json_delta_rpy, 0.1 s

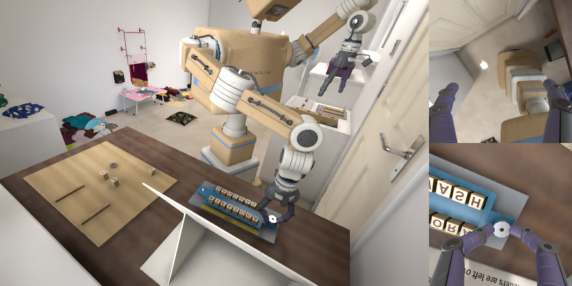R 491 -225 782, 0 1 -100, 65 76 1, 20, tips 0 -17 145, 0 20 146. L 308 202 1089, 0 0 -100, 0 -100 0, 126, tips 0 75 146, 0 -74 147. Base. Camera 693 -632 1292, -68 50 -54, 54 84 10

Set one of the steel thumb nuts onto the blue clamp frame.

{"right": {"position": {"x": -0.4, "y": 0.1, "z": -0.1}, "rotation": {"roll": -0.1, "pitch": 0.0, "yaw": -12.3}, "grip": 0.04}}
